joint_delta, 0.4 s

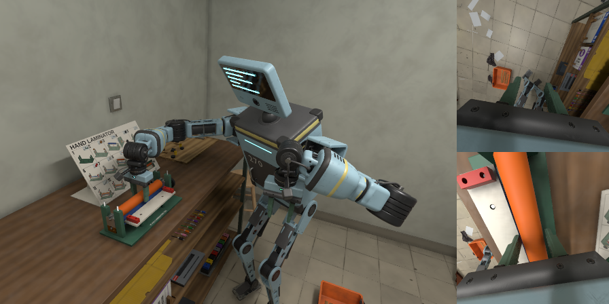R joints 115 23 -86 62 -92 93 10, 635 -180 90, 0 0 -100, 49 -87 0, 49. L joints 127 71 -75 123 107 -109 -94, 380 338 221, 0 0 -100, 51 -86 0, 48. Torso joints 415. Base. Camera 927 744 719, -57 -71 -41, -79 61 5

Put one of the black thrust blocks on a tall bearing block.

R503503502504501501502506 B500500500
